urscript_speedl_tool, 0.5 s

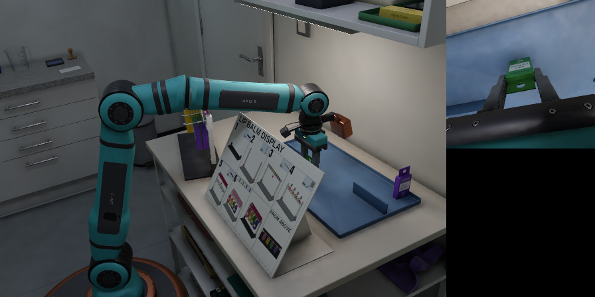R 223 726 1153, 0 100 0, -44 0 90, 45. Base. Camera 809, -4 49 87, 100 8 0

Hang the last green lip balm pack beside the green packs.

speedl(in_tool([-0.132, 0.106, -0.027, 0.00, 0.00, 0.32]), a=5)
rq_move(153)
set_base([0.000, 0.000, 0.000])
